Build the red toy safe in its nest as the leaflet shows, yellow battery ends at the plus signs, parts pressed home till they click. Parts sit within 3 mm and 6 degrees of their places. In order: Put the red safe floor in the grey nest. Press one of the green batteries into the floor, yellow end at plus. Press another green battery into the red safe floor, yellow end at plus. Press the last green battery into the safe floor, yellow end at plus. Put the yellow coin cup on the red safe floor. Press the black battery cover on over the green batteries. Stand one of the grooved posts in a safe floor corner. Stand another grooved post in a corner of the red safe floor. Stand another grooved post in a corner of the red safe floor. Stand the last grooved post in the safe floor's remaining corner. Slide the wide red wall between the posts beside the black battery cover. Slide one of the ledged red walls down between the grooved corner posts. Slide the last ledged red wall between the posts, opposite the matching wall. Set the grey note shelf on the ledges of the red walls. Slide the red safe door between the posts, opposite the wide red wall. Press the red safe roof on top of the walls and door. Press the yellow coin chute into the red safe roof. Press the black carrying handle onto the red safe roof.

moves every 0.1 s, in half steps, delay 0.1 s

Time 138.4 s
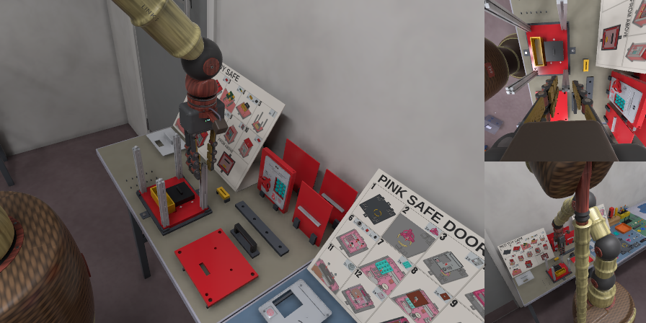C540 R484631411500600500581500558032e419494367

R519440503501500498500
R552450516
R584462526501500498500
R605482530
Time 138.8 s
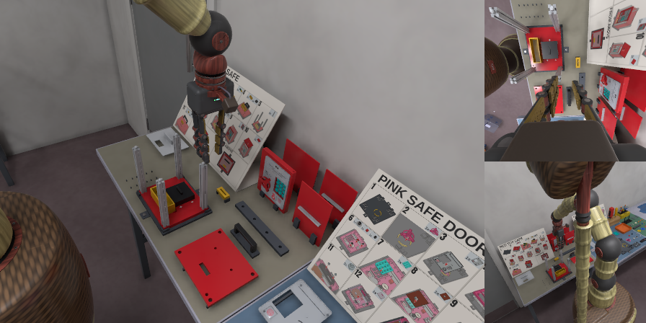C540 R494619414501600501581499558026e421492367

R612496530502500497500
R611502529
R608504530503500495500
R607504531
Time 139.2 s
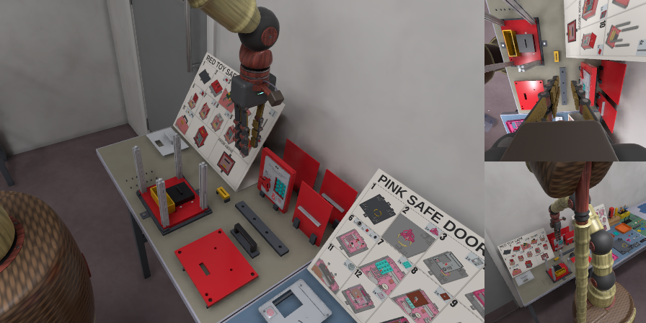C540 R515619421501600501581498558026e432498372

R607504534502502494500
R608504537503500492500
R608506537
R600512534503500495500
